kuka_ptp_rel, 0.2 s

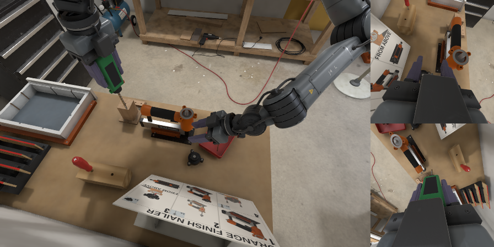R joints 118 28 -116 115 -69 18 104, 431 -128 1238, 0 0 -100, 94 -34 0, 46. L joints 38 48 -64 95 -48 11 29, 426 100 1014, 0 -78 -63, -100 0 0, 48. Torso joints 629. Base. Camera 717 141 1544, -51 -13 -85, -22 98 -2

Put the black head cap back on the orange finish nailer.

R: PTP_REL {A1 -0.02, A2 -0.01, A3 0.01, A4 0.05, A5 0.02, A6 -0.01, A7 0.06}
R: GRIP(36.3)
L: PTP_REL {A1 3.26, A2 -2.50, A3 -2.09, A4 -1.04, A5 -3.98, A6 -7.19, A7 2.14}
